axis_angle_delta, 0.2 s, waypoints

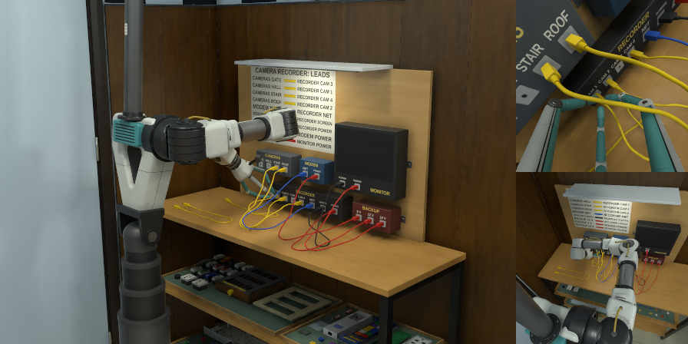R 656 93 66, 71 -18 -68, -71 -18 -68, 16, tips 0 -13 199, 13 6 200, -14 5 200. Base. Camera -1025 -1635 717, 66 71 -23, 73 -68 -1

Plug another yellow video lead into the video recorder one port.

position: -2.9 0.7 1.2; rotation: -0.01 -0.98 0.22 0.6; gripper: 1.5; thumb: 0.0 0.0 0.0; index: -0.1 0.0 0.0; middle: 0.2 0.1 0.0
base: 0.0 0.0 0.0
